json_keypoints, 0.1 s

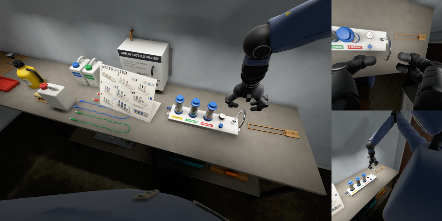R 658 -227 283, 20 -27 -94, -2 -96 27, 49, tips 0 -37 160, 15 35 161, -15 35 161. Base. Camera 129 16 831, 58 17 -80, 28 -96 0
{"arm": {"points": [634.0, -195.0, 396.2, 658.2, -193.7, 273.7, 656.9, -260.4, 292.3], "thumb": [0.0, -36.7, 160.4], "index": [15.2, 35.0, 161.2], "middle": [-15.2, 35.1, 161.4]}, "base": [0.0, 0.0, 0.000]}

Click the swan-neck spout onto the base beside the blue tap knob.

{"arm": {"points": [619.9, -210.7, 410.2, 651.7, -190.9, 291.1, 651.3, -259.5, 299.7], "thumb": [0.0, -36.4, 160.3], "index": [15.2, 35.3, 161.3], "middle": [-15.2, 35.8, 161.0]}, "base": [0.0, -0.1, 0.000]}
